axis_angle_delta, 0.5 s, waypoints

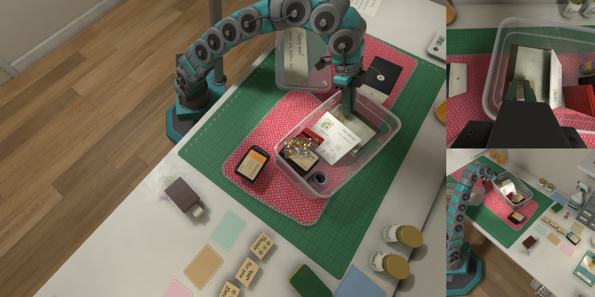R 461 525 846, 43 31 -85, 58 -81 0, 14. Camera 801 97 1459, -39 3 -92, 12 99 -2

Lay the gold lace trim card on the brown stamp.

position: 0.5 0.0 0.2
